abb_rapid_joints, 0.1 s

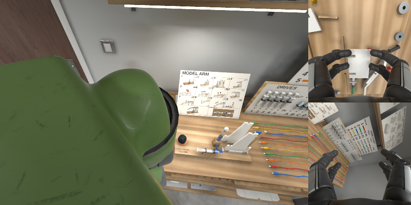R joints 17 23 68 39 92 -94 3, 720 -162 516, 67 71 -22, 38 -8 92, 104, tips 18 -60 147, 18 59 147, -18 60 147, -18 -59 147. L joints 85 -5 77 25 49 -125 20, 146 640 79, 9 -8 -99, -49 -87 3, 40, tips 18 30 134, 18 -25 130, -18 -33 132, -18 31 131. Torso joints 784. Base. Head 67 49. Camera 64 74 778, 26 61 -75, 92 -39 0
T_ROB_R: MoveAbsJ [17.2,23.2,67.7,38.9,91.8,-94.3,3.0], vmax, fine, tool0;
T_ROB_R: g_MoveTo 103.6;
T_ROB_R: Set_thumb [18.4,-60.2,147.0];
T_ROB_R: Set_index [18.4,59.4,147.0];
T_ROB_R: Set_middle [-18.4,59.7,147.0];
T_ROB_R: Set_ring [-18.4,-59.4,147.0];
T_ROB_L: MoveAbsJ [84.7,-5.1,76.5,24.8,49.3,-124.8,20.4], vmax, fine, tool0;
T_ROB_L: g_MoveTo 39.6;
T_ROB_L: Set_thumb [18.4,30.5,133.7];
T_ROB_L: Set_index [18.4,-25.1,129.5];
T_ROB_L: Set_middle [-18.4,-32.6,131.9];
T_ROB_L: Set_ring [-18.4,30.6,131.3];
Set_torso [783.5];
Set_base [0.0,0.0,0.0];
Set_head [66.8,48.6];

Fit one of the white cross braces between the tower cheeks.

T_ROB_R: MoveAbsJ [12.4,19.3,69.7,39.3,88.7,-85.2,13.2], vmax, fine, tool0;
T_ROB_R: g_MoveTo 89.4;
T_ROB_R: Set_thumb [18.4,-55.2,147.0];
T_ROB_R: Set_index [18.4,48.2,147.0];
T_ROB_R: Set_middle [-18.4,48.6,147.0];
T_ROB_R: Set_ring [-18.4,-48.2,147.0];
T_ROB_L: MoveAbsJ [82.7,-2.4,83.4,15.4,64.1,-134.7,35.6], vmax, fine, tool0;
T_ROB_L: g_MoveTo 33.6;
T_ROB_L: Set_thumb [18.4,27.1,132.7];
T_ROB_L: Set_index [18.4,-23.0,128.7];
T_ROB_L: Set_middle [-18.4,-22.9,129.0];
T_ROB_L: Set_ring [-18.4,22.1,128.5];
Set_torso [781.6];
Set_base [0.0,-0.1,0.0];
